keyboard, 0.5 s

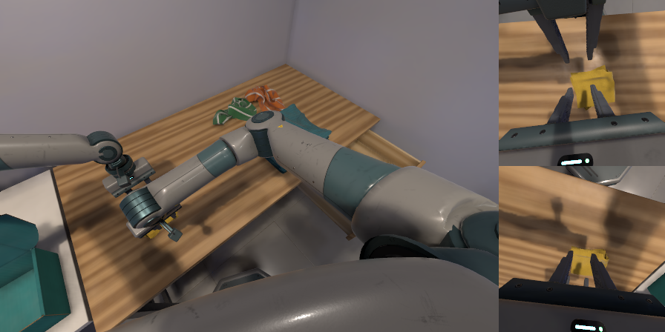R -281 648 227, -20 95 22, -72 1 -69, 44. L -340 644 293, 15 98 -15, -72 0 -69, 43. Base. Head -15 55. Camera 1548, 0 82 57, 100 0 0

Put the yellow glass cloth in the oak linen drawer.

R> a78 f13 s16 L> a78 f13 s17
